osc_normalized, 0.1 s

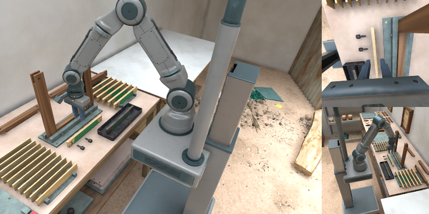R 472 179 123, 0 0 -100, 100 -1 0, 26. Base. Camera -167 770 827, 30 -74 -60, -89 -45 10

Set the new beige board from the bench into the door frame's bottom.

[0.000, 0.000, -0.050, 0.000, 0.000, 0.000, 0.53, 0.000, 0.000, 0.000]
